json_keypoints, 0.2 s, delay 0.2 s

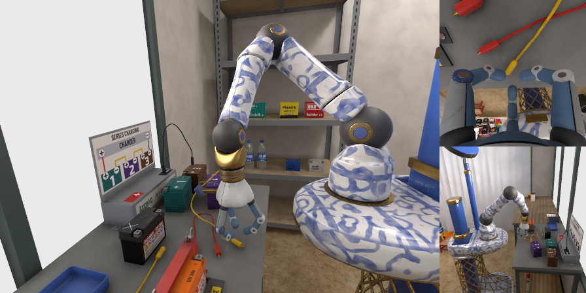R 382 71 34, -7 1 -100, -68 -73 4, 26, tips 0 -21 133, 18 11 133, -18 10 133. Base. Camera 392 566 393, 5 -97 -26, -100 -4 -4
{"arm": {"points": [389.8, 70.1, 153.7, 397.3, 88.4, 33.0, 365.8, 54.2, 34.9], "thumb": [0.0, -21.4, 132.7], "index": [18.4, 11.0, 132.6], "middle": [-18.2, 10.1, 132.6]}, "base": [0.0, 0.0, 0.000]}

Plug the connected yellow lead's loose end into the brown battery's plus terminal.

{"arm": {"points": [394.5, 66.0, 125.2, 402.9, 84.2, 4.7, 371.3, 50.2, 6.3], "index": [18.3, 10.9, 132.7], "middle": [-18.3, 9.8, 132.2]}, "base": [-0.1, 0.0, 0.000]}
